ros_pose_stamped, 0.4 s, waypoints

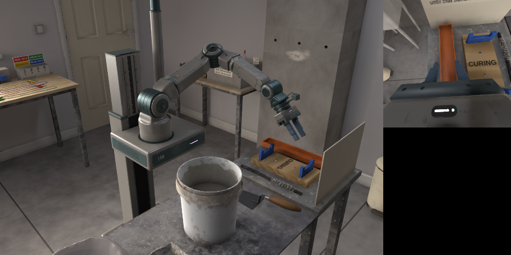R 583 342 952, 67 -1 -74, -1 -100 0, 40. Base. Camera 1146 -819 1567, -65 63 -42, 70 71 -2
pose: {position: {x: 0.5826, y: 0.3418, z: 0.9522}, orientation: {x: 0.934, y: -0.006, z: 0.358, w: 0.004}}
gripper: {position: 0.0399}
base: {forward: 0.0000, left: 0.0000, turn_left: 0.000}

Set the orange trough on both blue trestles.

pose: {position: {x: 0.6021, y: 0.3408, z: 0.8720}, orientation: {x: 0.934, y: -0.010, z: 0.358, w: 0.006}}
gripper: {position: 0.0775}
